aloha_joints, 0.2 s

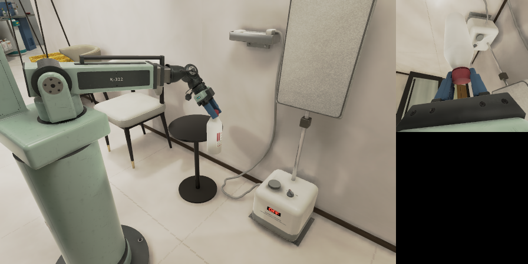R joints 22 82 13 16 -33 -63 65, 566 -323 752, 13 -58 -80, 97 22 0, 37. Camera -287 -874 1231, 69 53 -49, 60 -80 -3
[0.382, 1.433, 0.013, 0.016, -0.580, -1.106, 1.143, 0.40]

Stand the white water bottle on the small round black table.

[0.336, 1.476, 0.010, 0.013, -0.531, -1.075, 1.000, 0.00]
